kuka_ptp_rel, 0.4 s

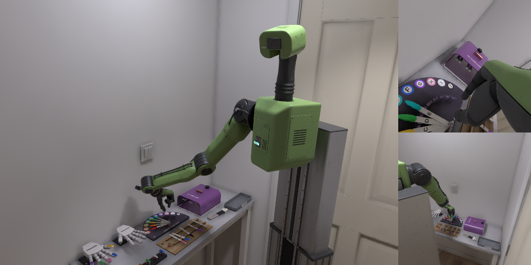R joints 15 32 51 -105 127, 301 -521 111, -18 1 -98, -84 -53 15, 11, tips 15 28 124, 15 65 126, 7 44 74, -10 40 66. Torso joints 928. Base. Camera 748 805 902, -41 -87 -26, -91 42 3

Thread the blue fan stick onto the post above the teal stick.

PTP_REL {A1 1.11, A2 -1.28, A3 -1.50, A4 -1.44, A5 -1.84}
GRIP(5.4)
SET_thumb({thumb_x 0.8, thumb_y 3.7, thumb_z -0.5})
SET_index({index_x 0.3, index_y -4.1, index_z -0.6})
